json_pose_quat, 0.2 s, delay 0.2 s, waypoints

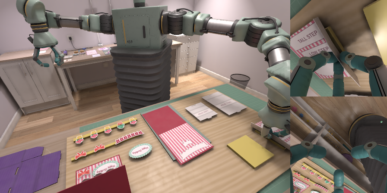R 420 -298 248, 0 0 -100, -87 50 0, 44, tips 0 -30 133, 26 15 132, -25 15 132. L 375 639 38, -25 24 -94, 67 -66 -34, 3, tips 0 11 146, 7 -4 146, -7 -4 145. Base. Camera 882 365 459, -78 -34 -53, -36 93 -6
{"right": {"position": [0.420, -0.298, 0.248], "rotation": [0.001, 0.501, -0.865, 0.000], "gripper": 0.044, "thumb": [0.000, -0.030, 0.133], "index": [0.026, 0.015, 0.132], "middle": [-0.025, 0.015, 0.132]}, "left": {"position": [0.375, 0.639, 0.038], "rotation": [0.159, -0.908, -0.383, 0.068], "gripper": 0.003, "thumb": [0.000, 0.011, 0.146], "index": [0.007, -0.004, 0.146], "middle": [-0.007, -0.004, 0.145]}, "base": [0.000, 0.000, 0.000]}

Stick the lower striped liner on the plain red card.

{"right": {"rotation": [-0.001, 0.497, -0.868, -0.001], "thumb": [0.000, -0.031, 0.133], "middle": [-0.026, 0.015, 0.132]}, "left": {"position": [0.365, 0.649, 0.086], "rotation": [0.159, -0.906, -0.387, 0.069], "gripper": 0.000, "thumb": [0.000, 0.003, 0.142], "index": [-0.004, 0.002, 0.138], "middle": [0.004, 0.002, 0.138]}}
